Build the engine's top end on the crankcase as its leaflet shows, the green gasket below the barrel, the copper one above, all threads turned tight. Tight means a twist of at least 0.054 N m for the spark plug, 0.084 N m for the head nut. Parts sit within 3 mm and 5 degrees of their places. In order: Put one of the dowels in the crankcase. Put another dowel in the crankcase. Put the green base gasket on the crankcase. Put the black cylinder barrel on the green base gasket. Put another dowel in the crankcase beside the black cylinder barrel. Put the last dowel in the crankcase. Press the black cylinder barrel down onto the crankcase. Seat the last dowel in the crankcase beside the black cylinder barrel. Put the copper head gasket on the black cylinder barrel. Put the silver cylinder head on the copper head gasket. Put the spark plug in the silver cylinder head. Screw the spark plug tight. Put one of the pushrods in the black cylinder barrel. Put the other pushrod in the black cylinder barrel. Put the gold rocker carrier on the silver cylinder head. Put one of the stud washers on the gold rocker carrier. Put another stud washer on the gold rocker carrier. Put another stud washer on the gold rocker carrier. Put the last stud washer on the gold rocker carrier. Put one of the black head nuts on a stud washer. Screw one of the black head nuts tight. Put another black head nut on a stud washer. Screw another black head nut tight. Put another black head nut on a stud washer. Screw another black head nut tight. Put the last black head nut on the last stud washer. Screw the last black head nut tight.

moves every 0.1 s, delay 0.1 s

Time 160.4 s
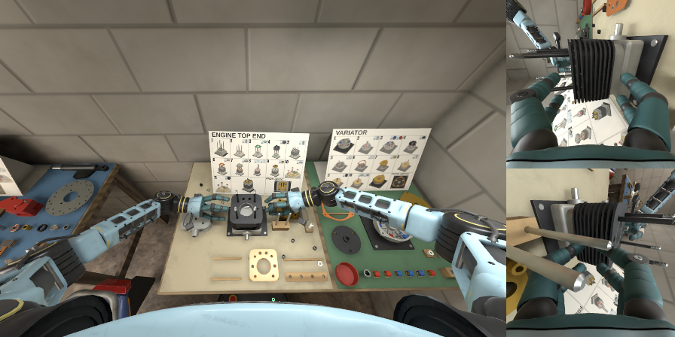C551 R514652324412547500453412500016t518484631i519516631m481516631r481484631e604585273 L469653322598522499478598500083t519550631i519450631m481450631r481550631e395597263 E500552

L508503496500500487500
L513502497500500492500
L515502498
L514501499
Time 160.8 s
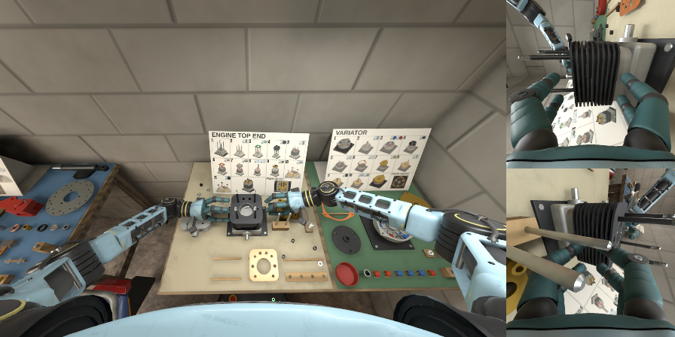C551 R514652324412547500453412500016t518484631i519516631m481516631r481484631e604585273 L472654321600507500493600500084t519550631i519450631m481450631r481550631e402602263 E500552

L510501499
hold
hold
hold
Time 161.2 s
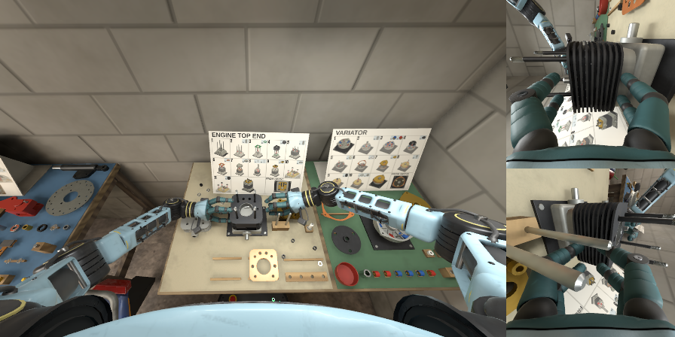C551 R514652324412547500453412500016t518484631i519516631m481516631r481484631e604585273 L475654321600507500493600500084t519550631i519450631m481450631r481550631e403603264 E500552

hold
L500497499
L501495499
L501494499
L500494499
L500495499i500502500m500502500r500498500
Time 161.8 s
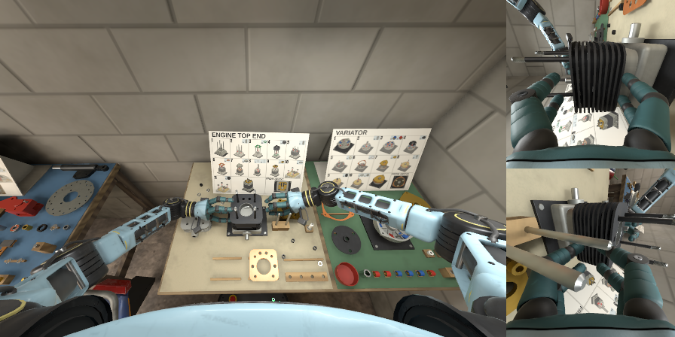C551 R514652324412547500453412500016t518484631i519516631m481516631r481484631e604585273 L475654321600507500493600500085t519551631i519450631m481450631r481551631e403603263 E500552

Lt500493501i500510501m500510501r500488501
Lt500486501i500520500m500520500r500478501
Lt500481500i500527498m500526498r500470499
Lt500487500i500516499m500515499r500478500
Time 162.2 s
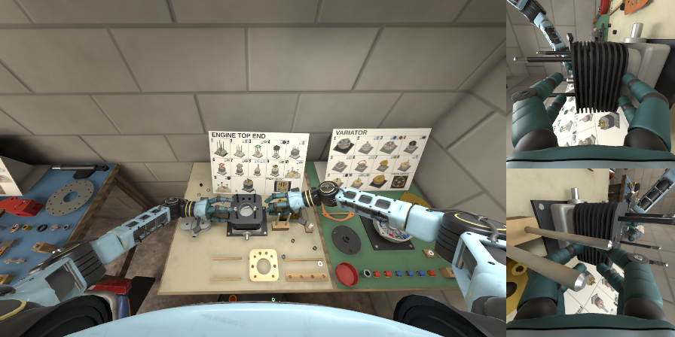C551 R514652323412547500453412500016t518484631i519516631m481516631r481484631e604585273 L475653321600507500493600500076t519549632i519457632m481457632r481550631e402602263 E500552

Lt500488499i500506499m500506499r500482499
L501495499t500493500i500498500m500497500r500488500
L501494499t500494500i500495500m500495500r500491500
L501494499t500494500i500494500m500493500r500492500
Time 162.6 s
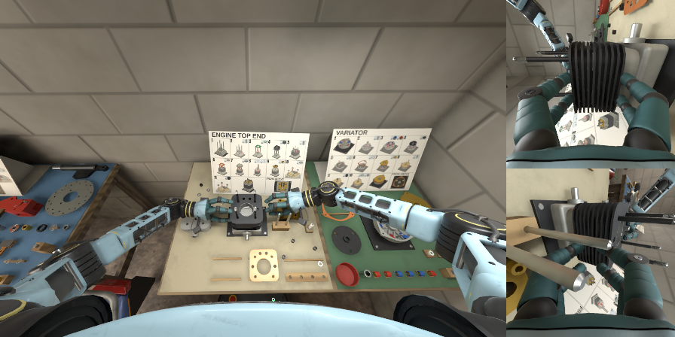C551 R514652323412547500453412500016t518484631i519516631m481516631r481484631e604585273 L475653321600507500493600500066t519548631i519466631m481466631r481548631e402602262 E500552

L502493499t500494500r500493500
Lt499494500i500496500m500495500r500493500
Li500496500
Lm500497500r500491501
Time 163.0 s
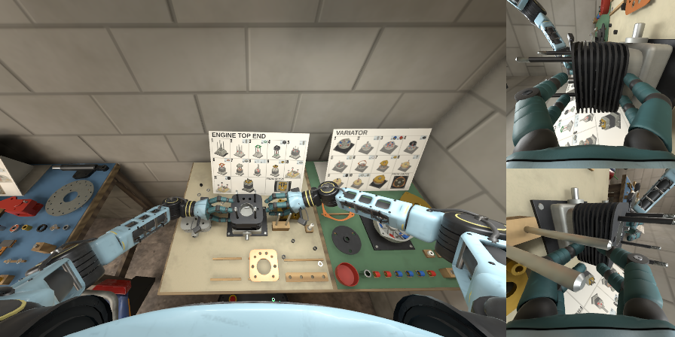C551 R515652323412547500453412500016t518484631i519516631m481516631r481484631e604585273 L476652321600507500493600500076t519553630i519461631m481459631r481553630e402602262 E500552

Lt500492501i500497500r500491501
Lm500498500
Lr500491501
R500499499500500501500t500495500i500506500m500505500r500494500 L500498499i500499500
R501499499500500504500t500483500i500518500m500517500r500482500 L498502499t500492501m500499500r500492501
R501499499500500508500t500472500i500529500m500529500r500471500 L494506498
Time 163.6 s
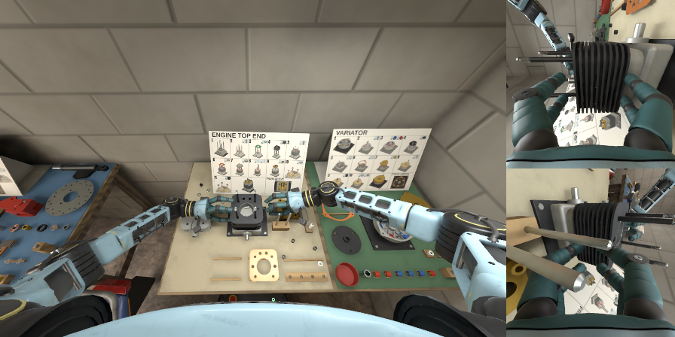C551 R514652323412547500453412500018t518483631i519517631m481517631r481484631e604585273 L476652321600507500493600500080t519553630i519457631m481457631r481554630e402602262 E500552

R501499499500500511500t500464500i500537500m500537500r500463500 L488506499i500499500
R500499499500500513500t500468500i500536500m500536500r500464500 L483504499t500496501r500495501
R499499499500501514500i500526499m500526499r500473499 L485498499500500498500t500501500i500497500m500497500r500499500
R499499499500501514500t500487499 L489495498500500495500t500510500i500490500m500490500r500509500
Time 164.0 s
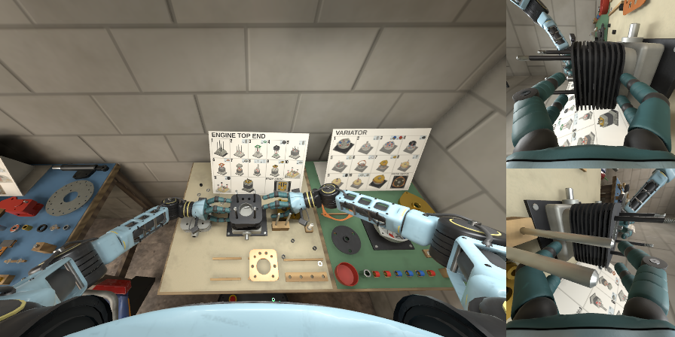C551 R514652324407537500463407500088t518447632i519551632m481551632r481449632e602589271 L473653321600506500494600500074t519547631i519457631m481456631r481548631e402602263 E500552

R500499500500501514500r500494499 L493492498500500492500t500517500i500478500m500479500r500519500
R501499500500500514500 L495491499500500491500m500480499
R500499500501500514500 L497493499t500510500i500485499m500486499
R500499500501500514500 Lr500504500
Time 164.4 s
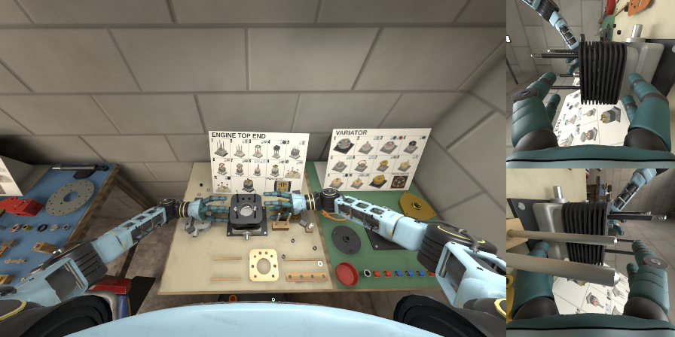C551 R514651324402522500478402500112t518434631i519565631m481565631r481434631e599594270 L470651321600499500501600500106t519562631i519440632m481440632r481562631e403603263 E500552

R499499499500500513500
R499499500500500513500 Lm500499500
R499499499500500512500
R500499500500501511500
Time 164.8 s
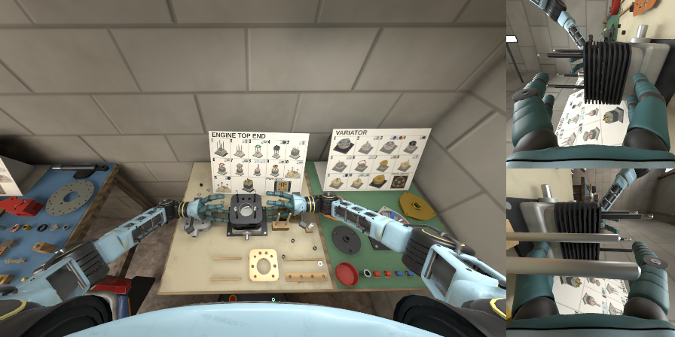C551 R514651324400507500493400500112t518434631i519566631m481566631r481434631e593599270 L469650321600497500503600500112t519566631i519434631m481434631r481566631e403603263 E500552

R500499499500501508500
hold
hold
hold
